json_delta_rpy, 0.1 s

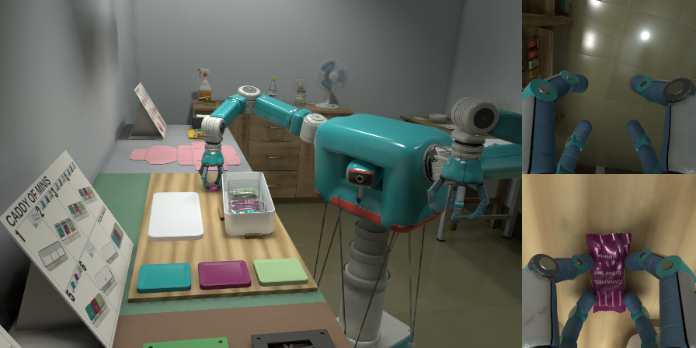R 424 -423 811, 0 0 -100, -38 92 0, 46, tips 0 -29 122, 29 0 123, 0 30 123, -29 0 122. L 335 443 990, 0 0 -100, -85 -52 0, 57, tips 0 35 123, 35 0 123, 0 -35 123, -35 0 123. Base. Camera 1209 865 1323, -59 -75 -30, -80 60 5

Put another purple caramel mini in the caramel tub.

{"right": {"position": {"x": -0.1, "y": 0.9, "z": 11.9}, "grip": 0.25}}
